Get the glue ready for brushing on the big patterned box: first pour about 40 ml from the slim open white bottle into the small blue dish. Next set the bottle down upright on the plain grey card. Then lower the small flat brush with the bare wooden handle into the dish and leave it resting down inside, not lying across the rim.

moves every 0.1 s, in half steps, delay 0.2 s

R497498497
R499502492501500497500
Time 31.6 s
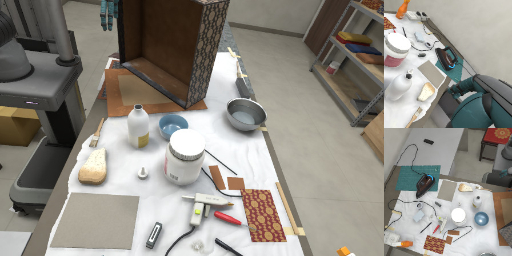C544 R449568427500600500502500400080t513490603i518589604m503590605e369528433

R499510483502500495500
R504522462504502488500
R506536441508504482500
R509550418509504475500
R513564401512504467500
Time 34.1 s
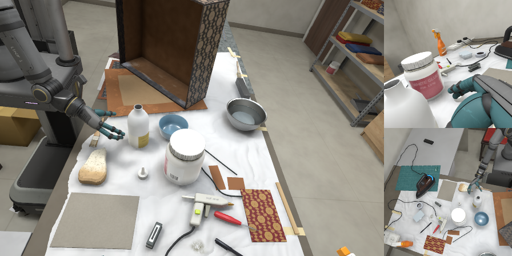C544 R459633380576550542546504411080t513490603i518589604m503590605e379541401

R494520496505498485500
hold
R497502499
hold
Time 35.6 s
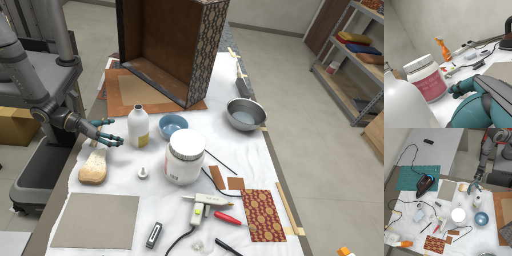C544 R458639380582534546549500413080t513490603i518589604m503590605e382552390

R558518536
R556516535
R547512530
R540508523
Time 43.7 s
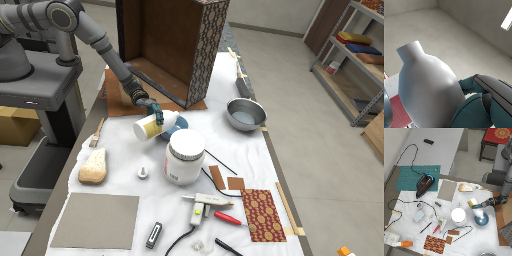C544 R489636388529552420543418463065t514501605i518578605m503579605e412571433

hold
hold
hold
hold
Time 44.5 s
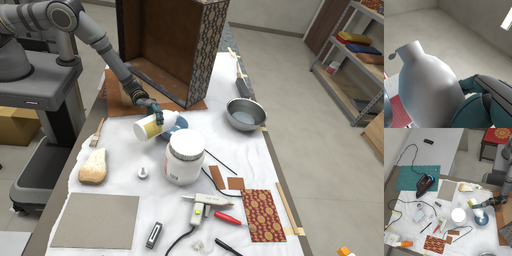C544 R489636388529552420543418463065t514501605i518578605m503579605e412571433

hold
hold
hold
hold
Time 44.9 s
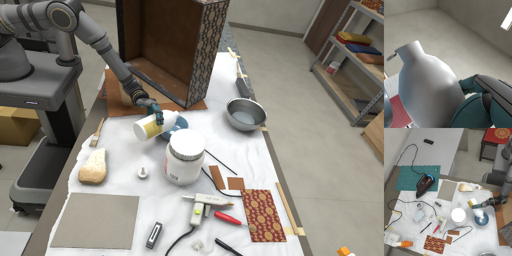C544 R489636388529552420543418463065t514501605i518578605m503579605e412571433

hold
hold
hold
hold
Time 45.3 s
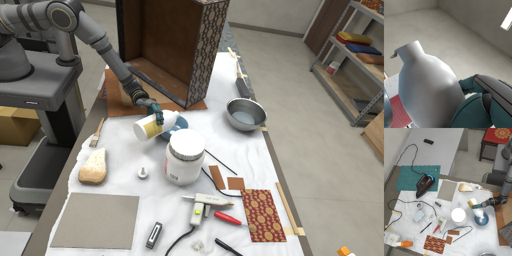C544 R489636388529552420543418463065t514501605i518578605m503579605e412571433

hold
hold
hold
hold
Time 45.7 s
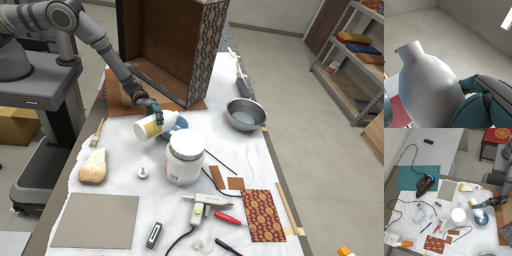C544 R489636388529552420543418463065t514501605i518578605m503579605e412571433

hold
hold
hold
hold
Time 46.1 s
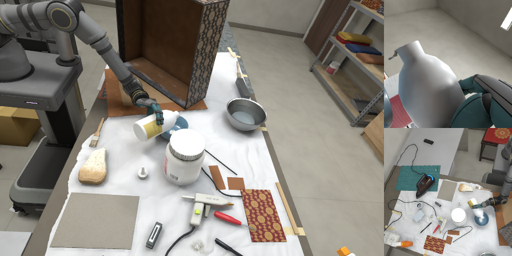C544 R489636388529552420543418463065t514501605i518578605m503579605e412571433

hold
R497494499495500504500
R498492501492500508500
hold
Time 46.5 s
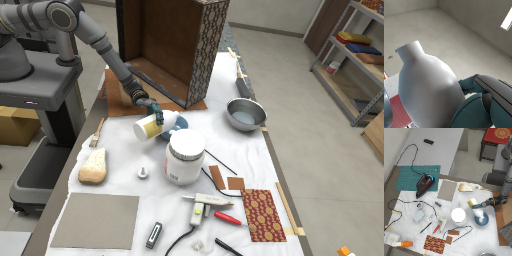C544 R489636388529552420543418463065t514501605i518578605m503579605e412571433

hold
hold
hold
hold
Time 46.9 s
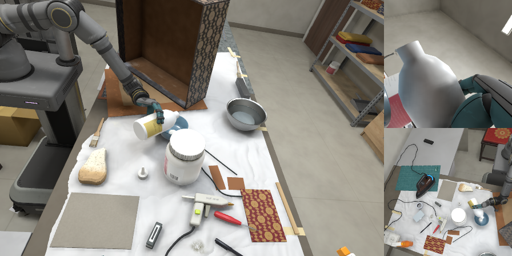C544 R489635388528550418546418465065t514501605i518578605m503579605e412570433

hold
hold
hold
hold
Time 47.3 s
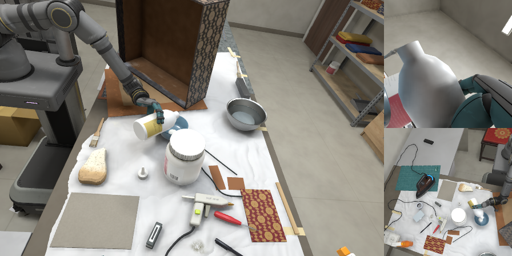C544 R489635388527550418546418465065t514501605i518578605m503579605e412570433

hold
hold
hold
hold
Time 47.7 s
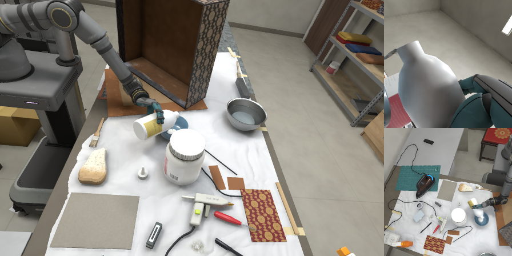C544 R489635388527550418546418465065t514501605i518578605m503579605e412570433

hold
hold
hold
hold
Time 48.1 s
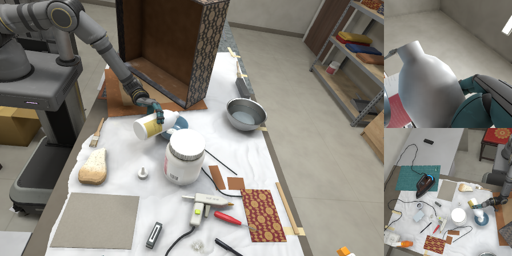C544 R489635388527550418546418465065t514501605i518578605m503579605e412570433

hold
hold
hold
hold
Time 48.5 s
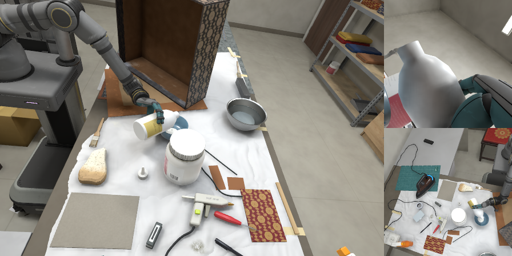C544 R489635388527550418546418465065t514501605i518578605m503579605e412570433

hold
hold
hold
hold
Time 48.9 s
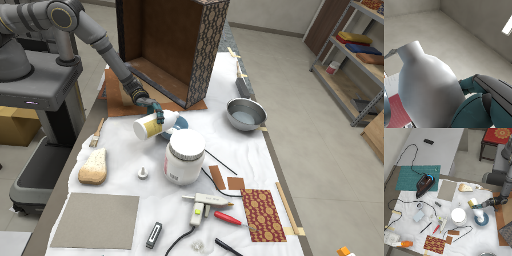C544 R489635388527550418546418465065t514501605i518578605m503579605e412570433

hold
hold
hold
hold
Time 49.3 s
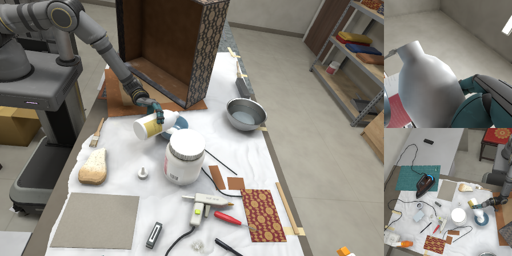C544 R489635388527550418546418465065t514501605i518578605m503579605e412570433

hold
hold
hold
hold
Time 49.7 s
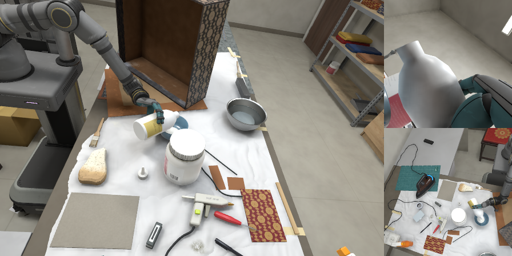C544 R489635388527550418546418465065t514501605i518578605m503579605e412570433

hold
hold
hold
hold
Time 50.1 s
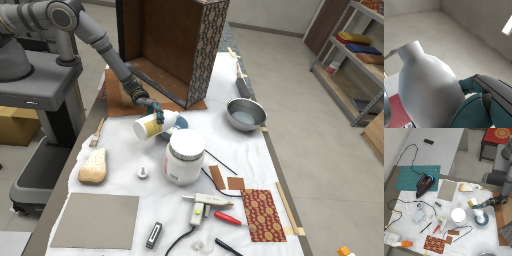C544 R489635388527550418546418465065t514501605i518578605m503579605e412570433

hold
hold
hold
hold
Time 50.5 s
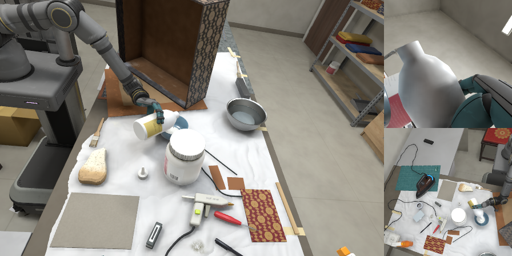C544 R489635388527550418546418465065t514501605i518578605m503579605e412570433

hold
hold
hold
hold
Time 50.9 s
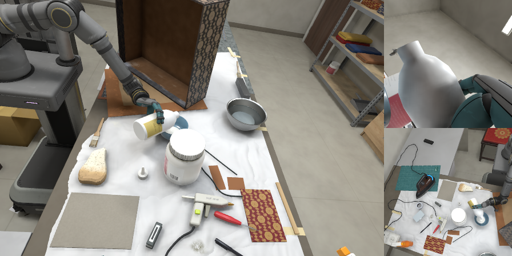C544 R489635388527550418546418465065t514501605i518578605m503579605e412570433

hold
hold
hold
hold
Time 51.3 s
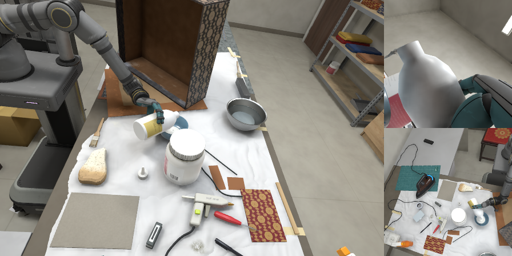C544 R489635388527550418546418465065t514501605i518578605m503579605e412570433

hold
hold
hold
hold
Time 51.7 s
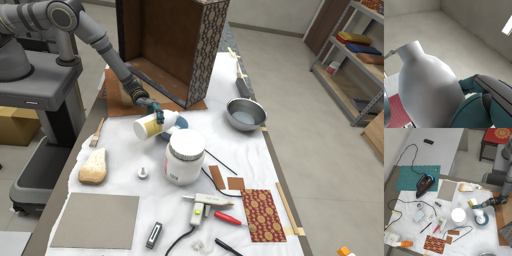C544 R489635388527550418546418465065t514501605i518578605m503579605e412570433

hold
hold
hold
hold
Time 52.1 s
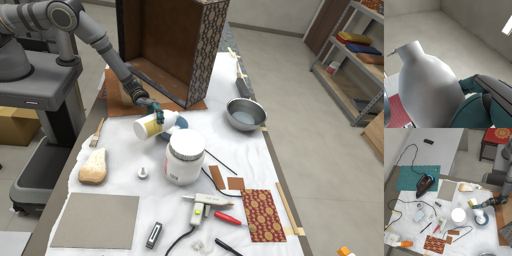C544 R489635388527550418546418465065t514501605i518578605m503579605e412570433

hold
hold
hold
hold
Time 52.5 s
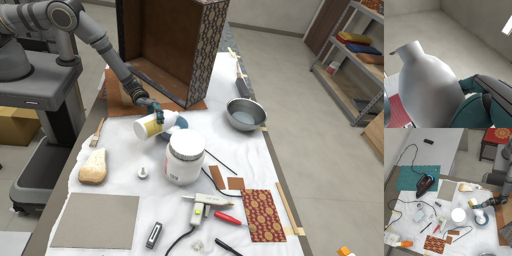C544 R489635388527550418546418465065t514501605i518578605m503579605e412570433

hold
hold
hold
hold
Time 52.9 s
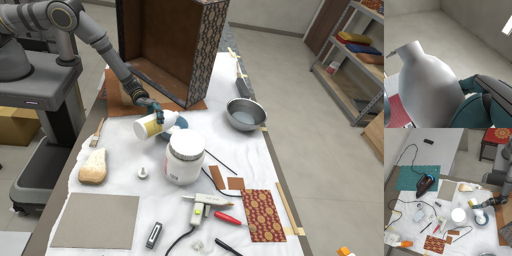C544 R489635388527550418546418465065t514501605i518578605m503579605e412570433

hold
hold
hold
hold
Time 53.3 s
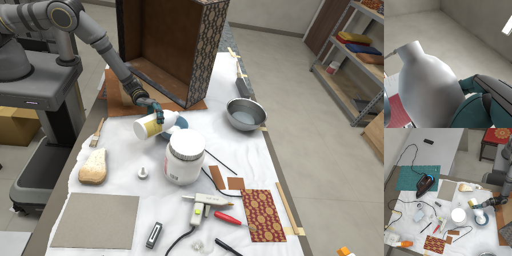C544 R489635388527550418546418465065t514501605i518578605m503579605e412570433

hold
hold
hold
hold
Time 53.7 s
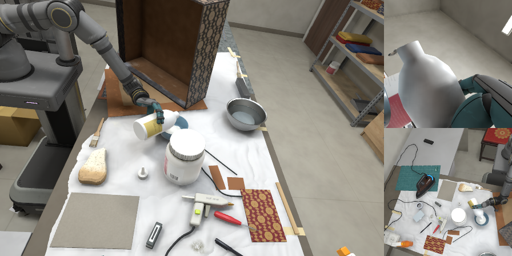C544 R489635388527550418546418465065t514501605i518578605m503579605e412570433

hold
R499500498503500497500
R497502497506500493500
R496504495514500488500
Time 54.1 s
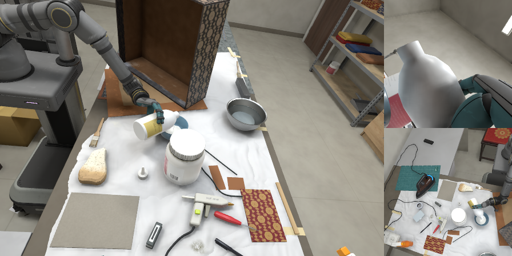C544 R489635388527550418546418465065t514501605i518578605m503579605e412570433

R494506496520500481500
R496504495529500475500
R497504497533500469500
R497500497535500468500
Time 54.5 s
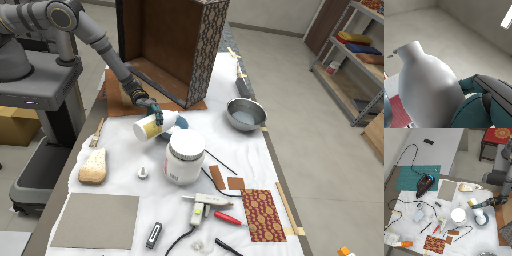C544 R489636388531554421541418460065t514501605i518578605m503579605e412570432

R498498501536500466500
R501494502536500466500
R503490503535500468500
R504488505533500469500
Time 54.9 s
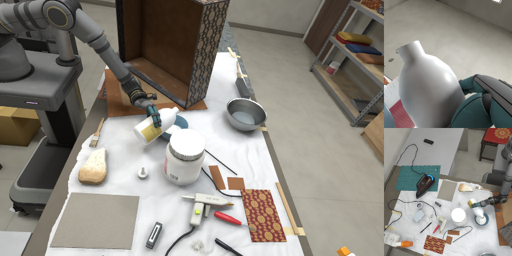C544 R489637388540560431529420447065t514501605i518578605m503579605e411568430

R503488503528500473500
R502490504522500480500
R501492502516500487500
hold
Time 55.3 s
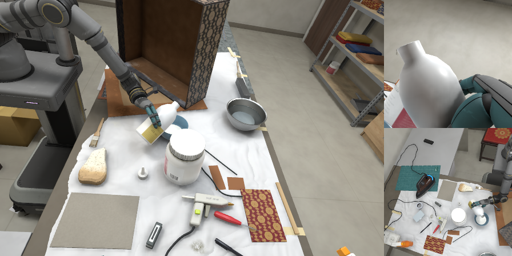C544 R490636389553564444512429431065t514501605i518579605m503579605e410565428

hold
hold
hold
hold
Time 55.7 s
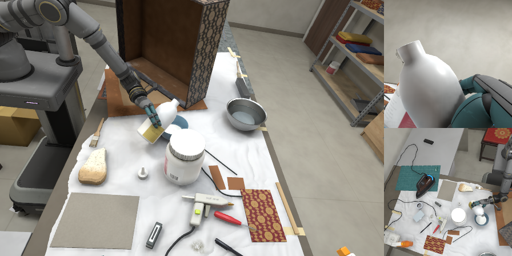C544 R491635390557564448508433426065t514501605i518579605m503579605e409564427

hold
hold
R498498501499500498500
hold
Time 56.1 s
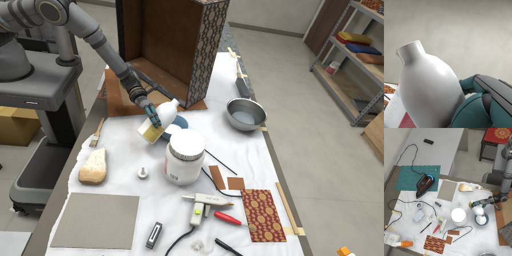C544 R491635390557564448508433426065t514501605i518579605m503579605e409563427

hold
hold
hold
hold
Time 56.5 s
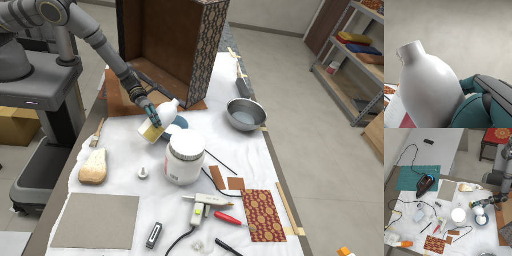C544 R491635390557564448508433426065t514501605i518579605m503579605e409564427

hold
hold
R498498496497500503500
R497500497494500507500
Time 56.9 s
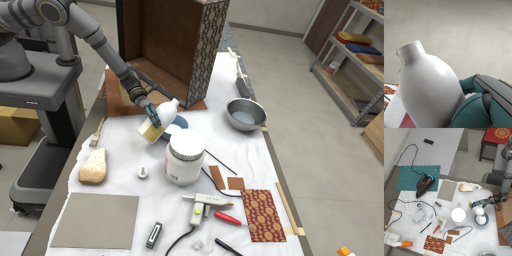C544 R491635390557564448508433426065t514501605i518579605m503579605e409564427

R496502495488500512500
R493504494481500517500
R492506492477500523500
R492506492472500527500
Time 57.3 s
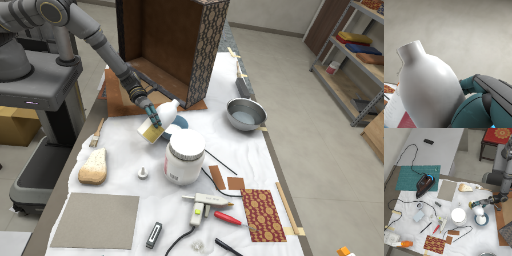C544 R491635390555564446510431428065t514501605i518579605m503579605e410564427

R493504494471500529500
R494504496468500528500
R496500495468500528500
R497498497467500529500e507518521
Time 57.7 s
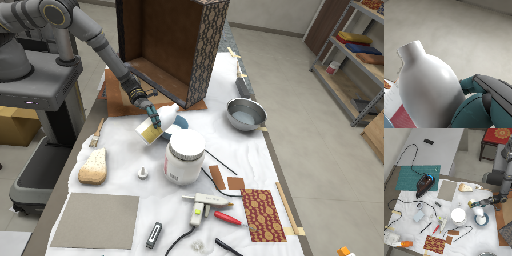C544 R489637389546563437521423439065t514501605i518579605m503579605e411567429

R498494501469500530500
R501490502469500530500
R502486504472500527500
R502486504475500523500
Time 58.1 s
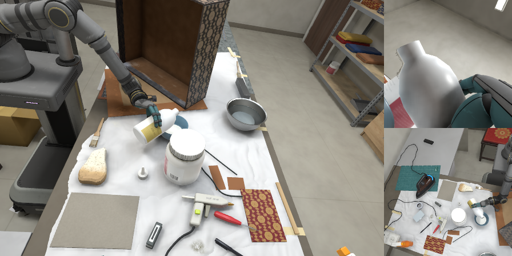C544 R489637388535557426535418454065t514501605i518579605m503579605e412569432

R502486504481500517500
R501490502486500512500
hold
R499496498
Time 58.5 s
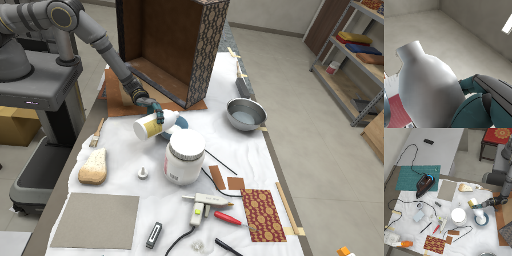C544 R489634389527550418547419466065t514501605i518579605m503579605e412570434

hold
hold
hold
hold
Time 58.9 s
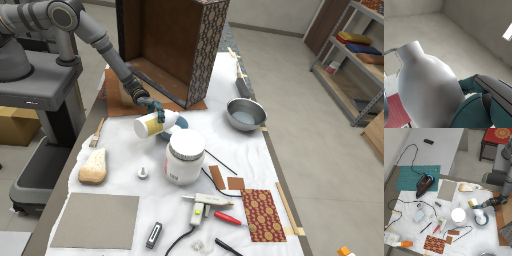C544 R489634389526548416549419469065t514501605i518578605m503579605e412571434

hold
hold
hold
hold
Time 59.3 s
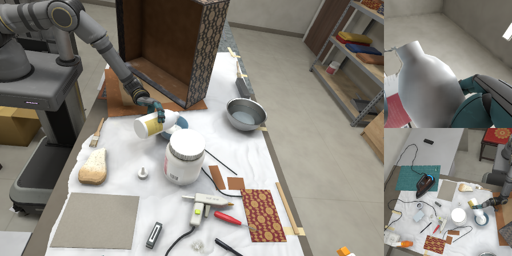C544 R489634388526548416549419468065t514501605i518578605m503579605e412570434

hold
hold
hold
hold
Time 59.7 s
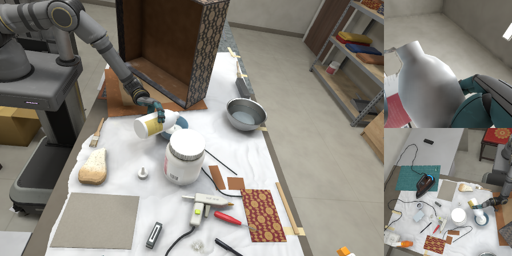C544 R489634388526548416549419468065t514501605i518578605m503579605e412570434

hold
hold
hold
hold
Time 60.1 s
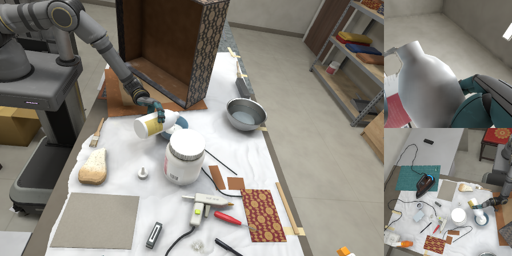C544 R489634388526548416549419468065t514501605i518578605m503579605e412570434

hold
R497500499503500497500
R497502497507500495500
R494506496512500488500
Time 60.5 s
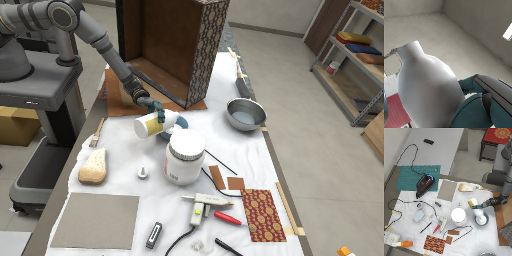C544 R489634388526548416549419468065t514501605i518578605m503579605e412570434

R494508496519500483500
R493508494525500477500
R495508493528500473500
R496506495531500470500
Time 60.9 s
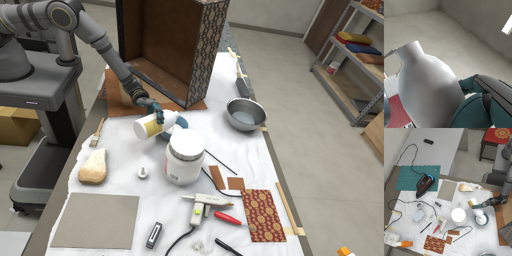C544 R489635388529551419545418464065t514501605i518578605m503579605e412570433

R497504497531500470500
R497498499533500469500
R500494500532500472500
R501492502532500472500
